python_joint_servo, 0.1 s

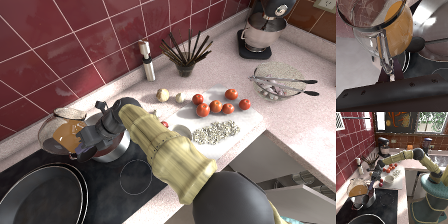R joints -22 45 -21 72 81 61 146, 704 288 1140, 28 79 -54, 18 -60 -78, 11. Torso joints 697. Camera 392 148 1602, 43 -29 -85, -64 -77 -6
arm.servo_j([-0.388, 0.784, -0.369, 1.265, 1.416, 1.067, 2.555])
arm.gripper.move(0.011)
torso.move(0.697)

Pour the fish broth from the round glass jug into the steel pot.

arm.servo_j([-0.366, 0.799, -0.324, 1.272, 1.490, 1.074, 2.534])
arm.gripper.move(0.000)
